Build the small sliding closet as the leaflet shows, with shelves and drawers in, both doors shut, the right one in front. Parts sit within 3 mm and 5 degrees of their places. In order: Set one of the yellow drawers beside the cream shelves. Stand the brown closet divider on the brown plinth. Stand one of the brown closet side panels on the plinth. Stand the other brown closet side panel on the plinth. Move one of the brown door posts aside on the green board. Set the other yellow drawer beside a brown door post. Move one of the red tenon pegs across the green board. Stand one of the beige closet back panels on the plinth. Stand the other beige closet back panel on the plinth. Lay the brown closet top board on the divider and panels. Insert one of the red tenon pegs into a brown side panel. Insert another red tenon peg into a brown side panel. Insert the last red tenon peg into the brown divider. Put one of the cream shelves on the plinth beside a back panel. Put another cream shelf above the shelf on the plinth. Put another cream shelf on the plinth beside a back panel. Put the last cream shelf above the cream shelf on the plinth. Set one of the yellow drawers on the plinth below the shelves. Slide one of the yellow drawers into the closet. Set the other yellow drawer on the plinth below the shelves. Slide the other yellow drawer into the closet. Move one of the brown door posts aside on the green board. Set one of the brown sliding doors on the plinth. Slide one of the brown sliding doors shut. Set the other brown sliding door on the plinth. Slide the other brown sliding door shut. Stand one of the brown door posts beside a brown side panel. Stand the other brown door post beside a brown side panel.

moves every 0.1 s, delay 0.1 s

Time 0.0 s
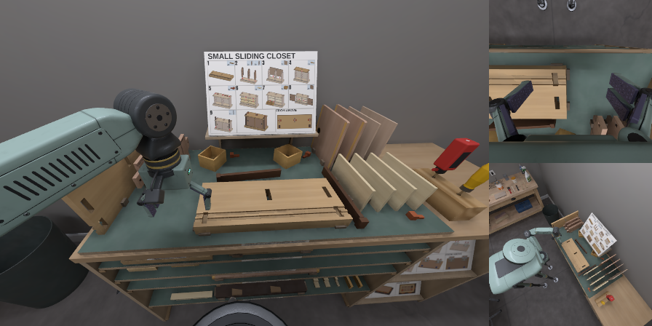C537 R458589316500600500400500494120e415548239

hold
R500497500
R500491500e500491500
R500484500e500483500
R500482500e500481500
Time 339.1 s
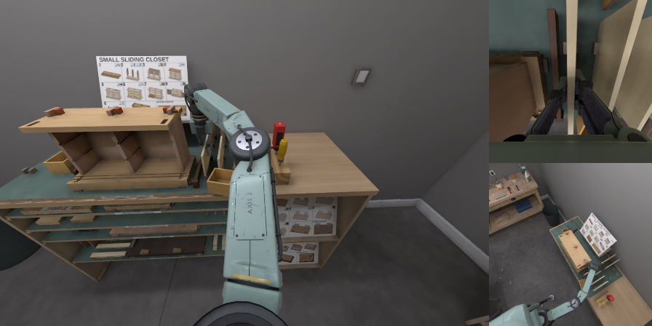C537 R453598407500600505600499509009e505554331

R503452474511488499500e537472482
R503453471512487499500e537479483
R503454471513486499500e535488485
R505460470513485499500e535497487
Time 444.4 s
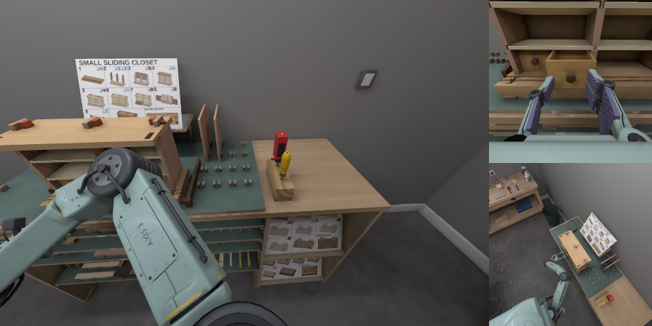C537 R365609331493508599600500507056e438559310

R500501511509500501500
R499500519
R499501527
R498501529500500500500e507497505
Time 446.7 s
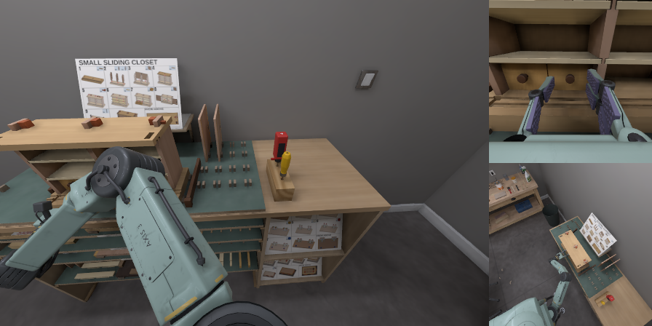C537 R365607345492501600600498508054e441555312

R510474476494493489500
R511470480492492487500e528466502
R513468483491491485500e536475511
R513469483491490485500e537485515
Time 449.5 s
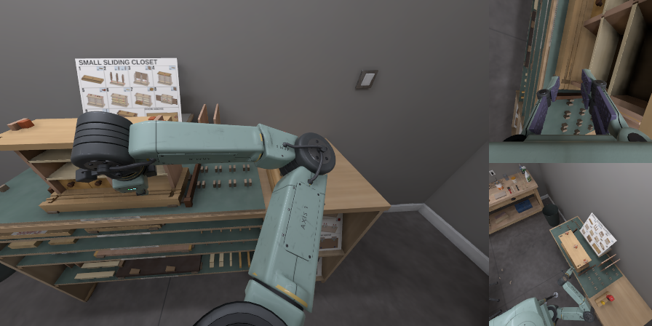C537 R432586337470582549464443574038e537558323

R538514531508491484500
R538515534509491484500
R535514534509490485500
R532514534509490485500
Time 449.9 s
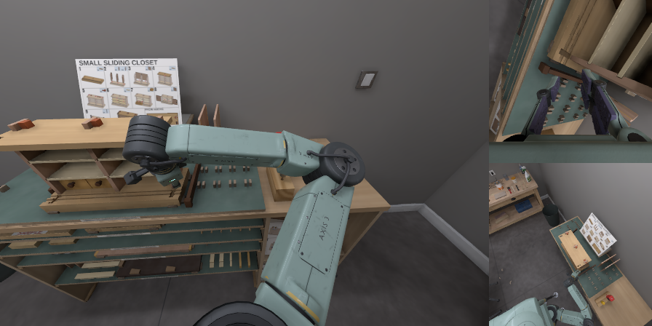C537 R447592351480581555442445560038e548562317

R525513532508490485500
R517513532508490486500
R509512532508489486500
R503511532507488486500e495504505
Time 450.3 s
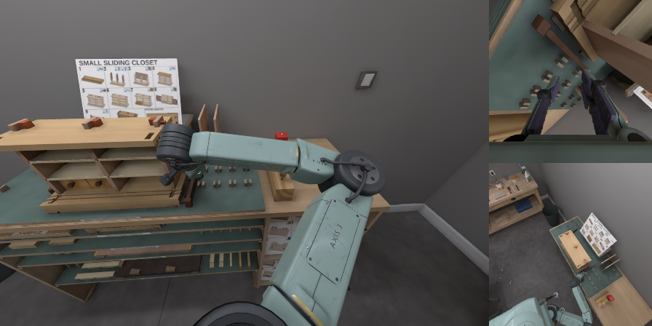C537 R455597363487578561425452545038e552562315

R496510531507488486500e490509511
R492511530507488487500
R490511530507487487500
R491510531507487486500
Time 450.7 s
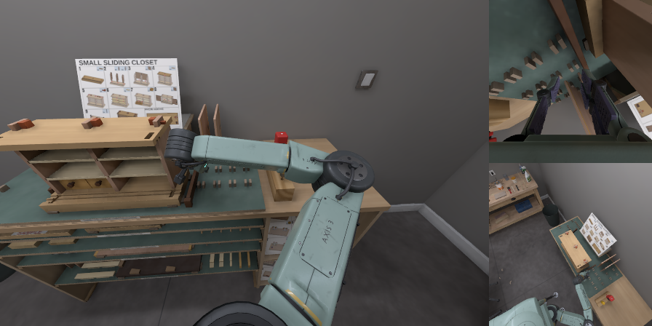C537 R454602376491574567410465526038e547564319

R491509530507488487500
R490509530507487487500
R491510531507487487500
R490510530507488487500
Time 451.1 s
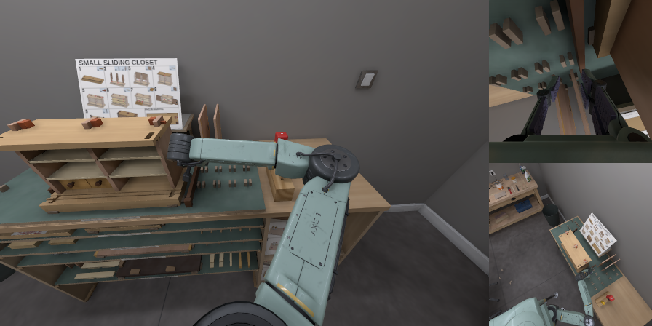C537 R450606391492568573401485504038e542562322

R489510527507489488500
R486508521506491490500e485503509
R485506509505496494500
R485505498504501498500
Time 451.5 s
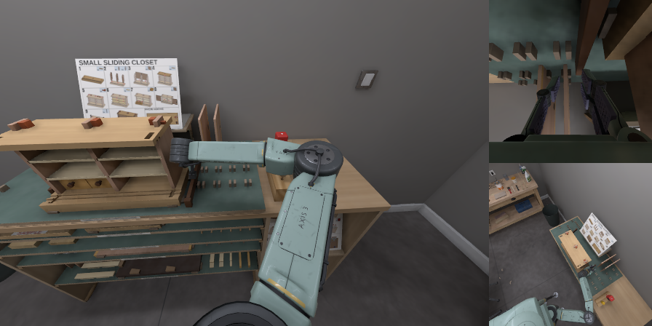C537 R446610399493564577400499491038e535563326

R489502495
hold
hold
hold
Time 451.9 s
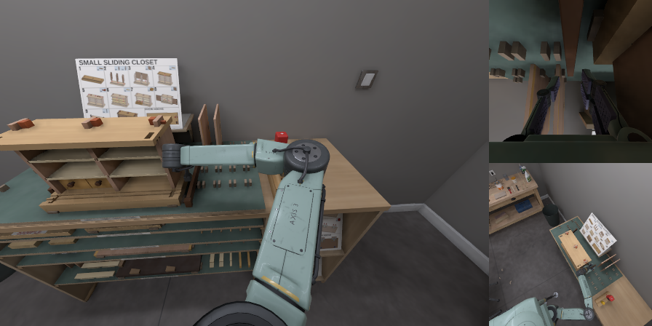C537 R442611398495562579400500493038e532563327

hold
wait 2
R500505505498500500500
R500510511496500500500
R499515517494500500500
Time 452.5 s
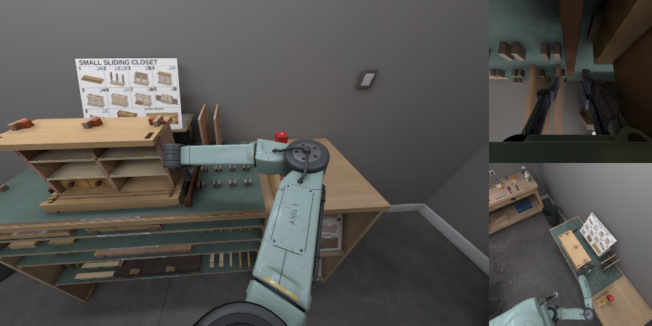C537 R442612400495563577400500493038e532564328

R499517519494500500500
R499515516495500500500
R500511511496500500500
R499507507497500500500
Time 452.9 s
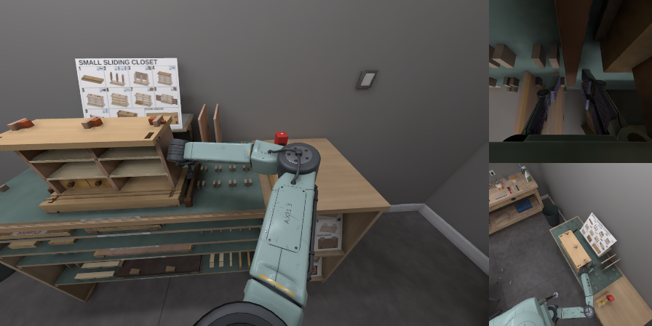C537 R442619407495570572400500493038e528567330

R499504505
hold
hold
hold
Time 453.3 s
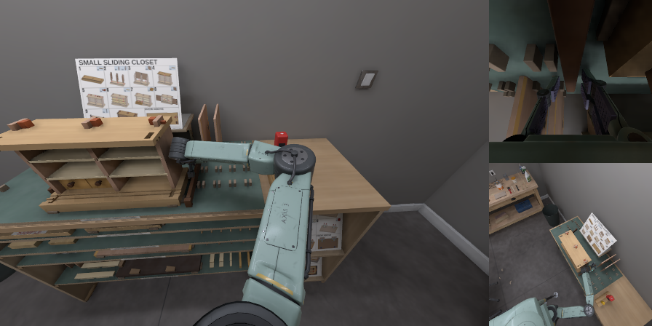C537 R442620408495571571400500493038e528568330

R500500500500500500462
hold
hold
hold
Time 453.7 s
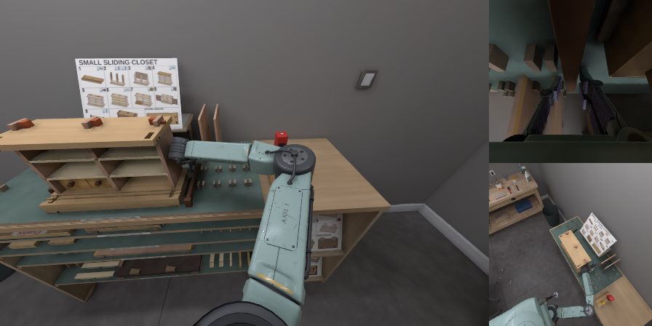C537 R442620408495571571400500493023e528568330

hold
hold
hold
hold
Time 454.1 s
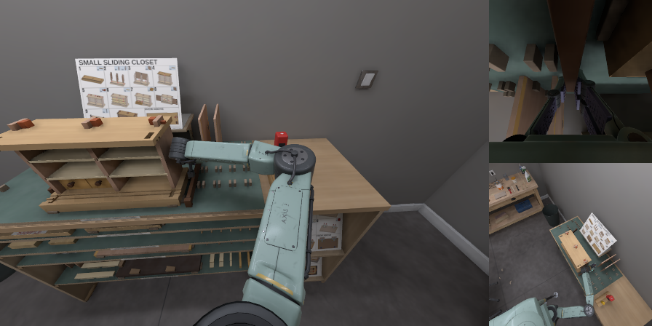C537 R442620408495571571400500493014e528568330

hold
hold
R501492495
R501484489501499500500
R503476486499496500500
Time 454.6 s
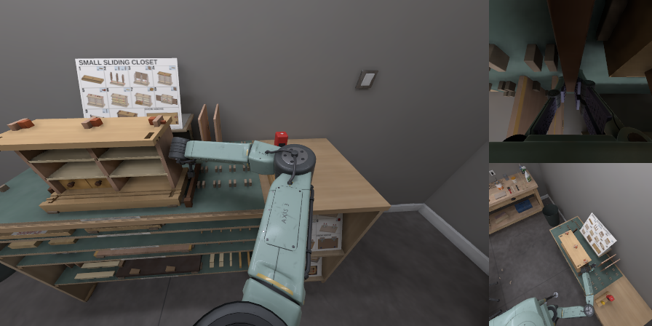C537 R442618407495570571400500493013e529566329

R505474486496494500500
R508477486494497502500
R511482484493503505500
R514488483493510508500
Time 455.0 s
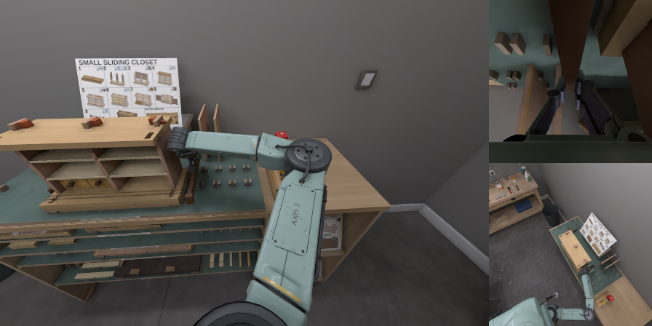C537 R444608401490574567401497489013e535561325

R516491483494515509500e512501494
R517492483495516510500
R517493482495517510500
R517492482494517509500
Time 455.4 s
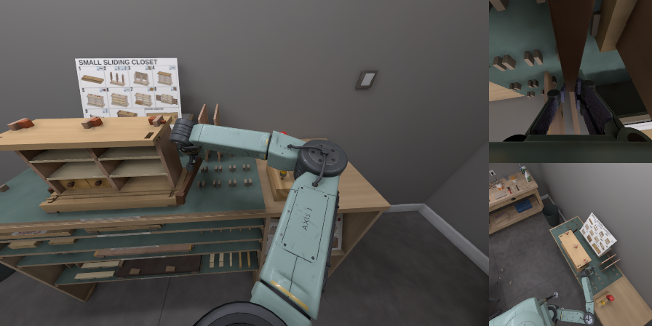C537 R452604392493578562403481513013e541561322

R517492482494517509500
R517492482494517509500
R516493482495516509500
R516492482495516510500
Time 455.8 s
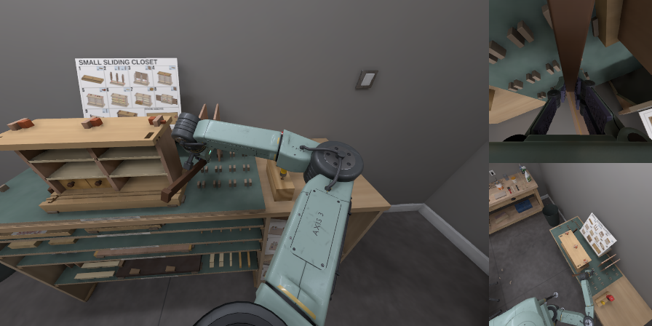C537 R459600385497582557412471537013e545560318

R516492483495516510500
R517492482494517509500
R516492482494516509500
R516492482494516509500
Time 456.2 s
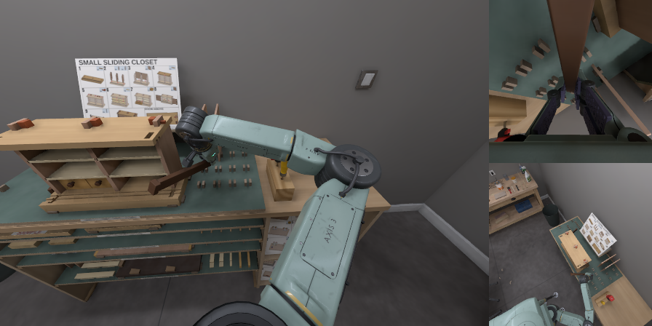C537 R466597377498585552429463559013e551559314

R517493483495516510500
R516492483495517510500
R517492482495517510500
R516492481494517509500
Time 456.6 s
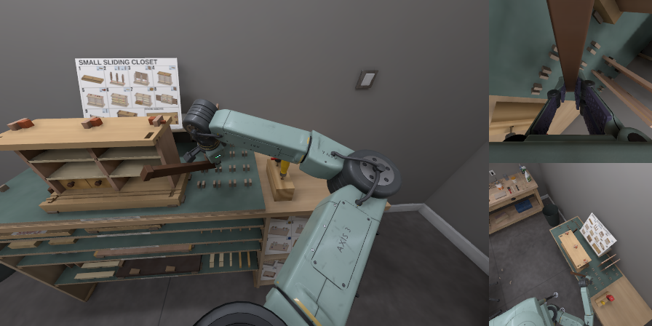C537 R472594371498588547448459575013e557560309

R516492482494516510500
R516492482494516510500e512505489
R516493483495516509500
R514494484495516509500
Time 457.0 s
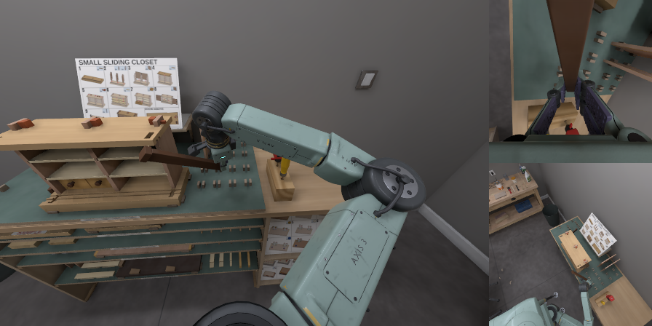C537 R479591363496591541473459587013e562561304

R511494486494517509500
R508496490493517508500
R505498493493516507500
R501501495493517506500
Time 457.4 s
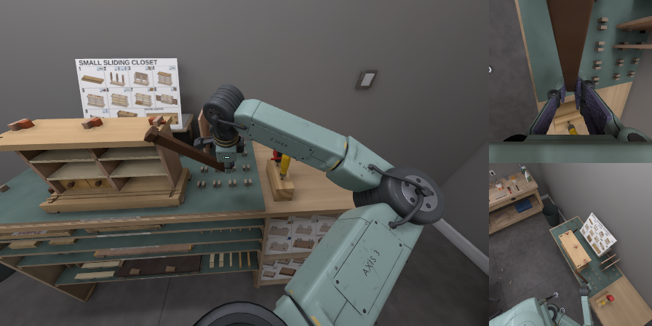C537 R484589357494594534504467594013e565561301

R499502497493517506500
R497503499493517505500
R496503500493517506500
R495503500493517506500
